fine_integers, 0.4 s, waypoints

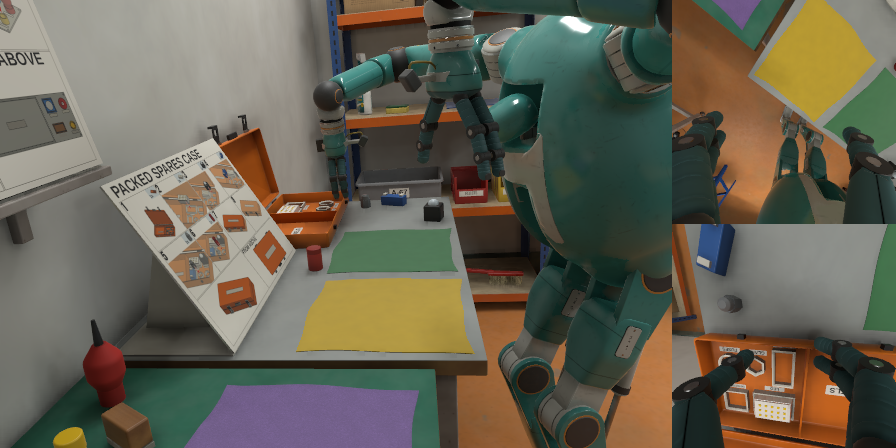R 450 -331 86, -7 -12 -99, 18 97 -13, 66, tips 0 -42 145, 12 41 146, -12 41 147. L 356 269 250, -1 0 -100, 33 -94 0, 126, tips 0 75 145, 12 -74 147, -12 -74 147. Base. Camera 601 974 400, -9 -95 -30, -99 13 -9
45028,-33147,8585,-2875,-30683,1917,6579,0,-4217,14532,1152,4057,14649,-1152,4087,14653,35579,26878,25004,30968,5278,-117,12610,0,7514,14544,1152,-7407,14654,-1151,-7407,14654,0,0,0

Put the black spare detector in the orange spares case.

38893,-30185,8514,-11494,-28779,2880,6590,0,-4238,14533,1151,4093,14651,-1151,4144,14650,35587,26891,25002,30969,5277,-111,12610,0,7515,14544,1152,-7407,14654,-1151,-7407,14654,1,1,0
